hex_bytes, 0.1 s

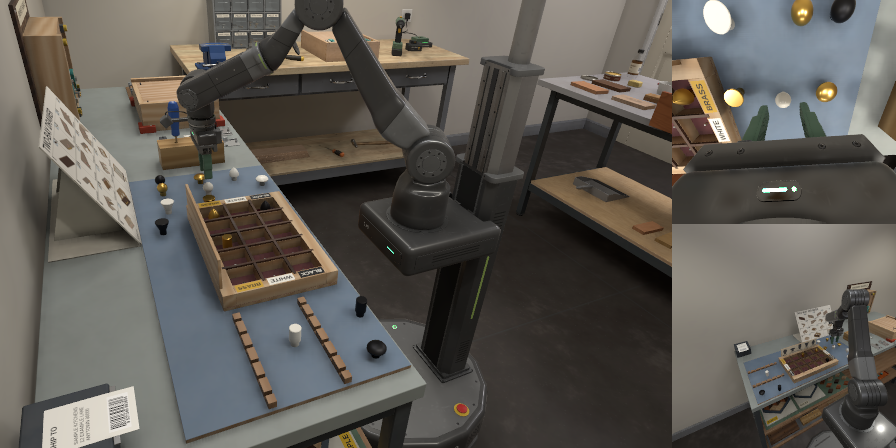R -315 578 1194, 0 100 0, -42 0 91, 44. Base. Camera 660, 3 52 85, 100 -6 0

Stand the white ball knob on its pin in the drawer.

7FA7F985D80080080099E800800800
